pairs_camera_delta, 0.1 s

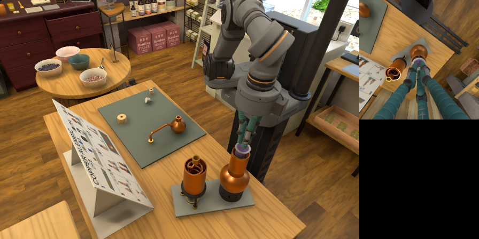R 188 64 713, -1 75 67, 94 -23 26, 9. Base. Camera 1641, 1 -74 -67

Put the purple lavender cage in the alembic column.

position x=-1 y=+5 z=+5 rotation rx=-0.5 ry=+0.0 rz=+0.0 grip=-9 | base forward=+0 left=+0 turn_left=+0.0
